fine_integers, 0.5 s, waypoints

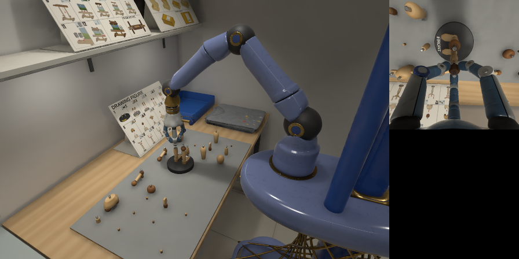R 558 -42 944, 1 0 -100, 51 86 1, 18, tips 0 -17 147, 15 9 147, -15 8 147. Base. Camera 111 728 1514, 36 -79 -50, -92 -40 -3
55798,-4216,94356,8201,30249,65,1792,0,-1655,14660,1496,882,14652,-1483,824,14651,0,0,0

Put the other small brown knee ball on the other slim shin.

55762,-4319,93285,8204,30249,65,256,0,-731,14246,586,180,14144,-564,219,14208,1,0,1
